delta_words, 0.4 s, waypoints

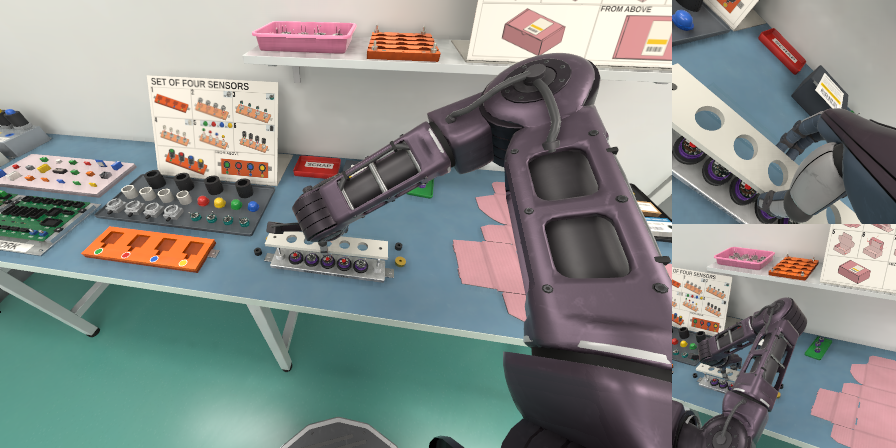R -20 427 356, 0 100 0, 15 0 99, 38, tips 12 14 104, 20 65 105, 6 65 105, -9 34 48, -18 34 43. Base. Head -12 46. Camera 515, 0 72 69, 100 0 0

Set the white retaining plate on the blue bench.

R left 1 up 2 away 22 tipaway 0 close 15t504536486i497480495m498482494r500501499l500501500 B500500500
